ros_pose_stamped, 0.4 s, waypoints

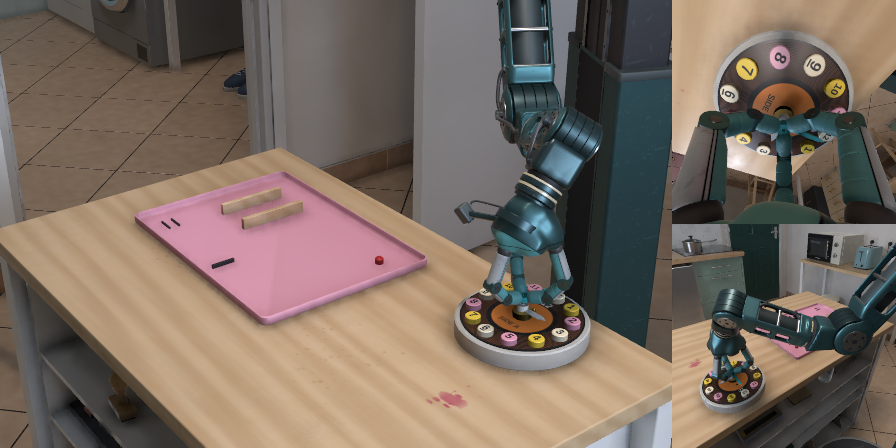R 201 457 55, 0 0 -100, -91 -41 0, 10, tips 0 -14 135, 11 6 136, -12 7 136. Base. Camera 684 1746 860, -15 -88 -45, -98 18 -2
pose: {position: {x: 0.2015, y: 0.4566, z: 0.0551}, orientation: {x: 0.839, y: -0.545, z: 0.000, w: 0.001}}
gripper: {position: 0.0104}
thumb: {thumb_x: 0.0000, thumb_y: -0.0138, thumb_z: 0.1353}
index: {index_x: 0.0112, index_y: 0.0064, index_z: 0.1362}
middle: {middle_x: -0.0120, middle_y: 0.0069, middle_z: 0.1359}
base: {forward: 0.0000, left: 0.0000, turn_left: 0.000}

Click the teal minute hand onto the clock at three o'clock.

pose: {position: {x: 0.2016, y: 0.4566, z: 0.0527}, orientation: {x: 0.839, y: -0.545, z: 0.000, w: 0.000}}
gripper: {position: 0.0000}
thumb: {thumb_x: 0.0000, thumb_y: -0.0083, thumb_z: 0.1323}
index: {index_x: 0.0022, index_y: -0.0001, index_z: 0.1292}
middle: {middle_x: -0.0030, middle_y: 0.0004, middle_z: 0.1289}
